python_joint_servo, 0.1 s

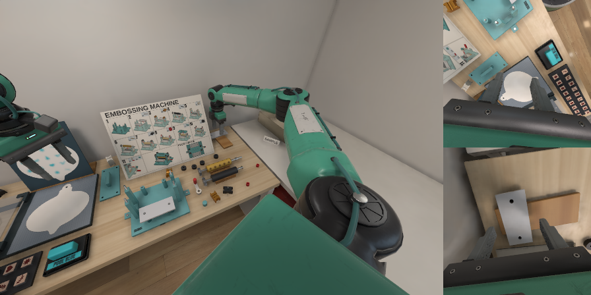R joints 90 57 -101 62 95 -80 -70, 676 -562 54, 0 0 -100, -97 25 0, 76. L joints 108 23 -94 89 -74 93 -89, 605 60 263, 0 0 -100, -44 90 0, 47. Torso joints 592. Base. Camera 117 -60 570, 54 -52 -66, -69 -73 0
right.servo_j([1.567, 0.987, -1.759, 1.084, 1.657, -1.401, -1.223])
right.gripper.move(0.076)
left.servo_j([1.881, 0.405, -1.638, 1.546, -1.289, 1.630, -1.547])
left.gripper.move(0.047)
torso.move(0.592)
base.move(0.000, 0.000, 0.000)

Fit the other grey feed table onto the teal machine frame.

right.servo_j([1.569, 0.985, -1.774, 1.082, 1.663, -1.389, -1.224])
left.servo_j([1.880, 0.405, -1.639, 1.546, -1.289, 1.630, -1.547])
